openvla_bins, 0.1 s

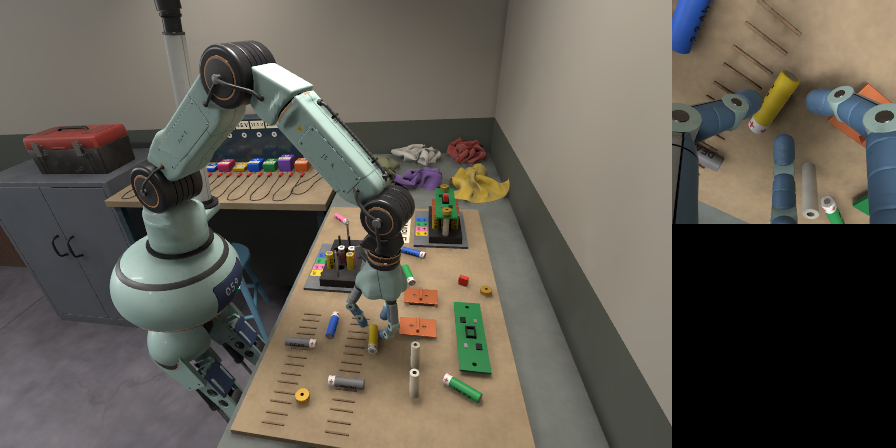R 83 196 746, -1 86 51, 99 6 -9, 38, tips 0 -27 147, 24 13 147, -23 13 147. Base. Camera 1455, -9 -86 -50

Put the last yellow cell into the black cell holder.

128 134 133 128 131 130 68 128 128 128 128 128 128 128 128 128 128 128 128
